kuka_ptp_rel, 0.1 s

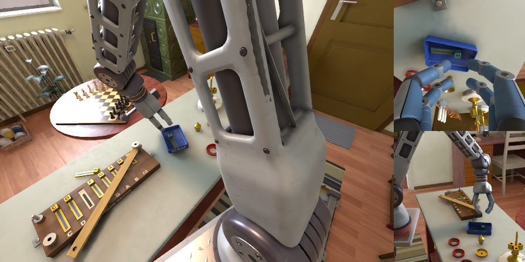R joints -13 22 120 -31 46 31, 770 14 100, 4 -37 -93, 99 10 0, 24, tips 18 -20 147, 18 20 147, -18 19 147, -18 -20 147. Torso joints 299. Base. Camera 312 147 514, 60 -37 -71, -53 -85 0

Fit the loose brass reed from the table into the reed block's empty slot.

PTP_REL {A1 -2.27, A2 -0.09, A3 0.12, A4 0.67, A5 -1.51, A6 -3.94}
GRIP(24.6)
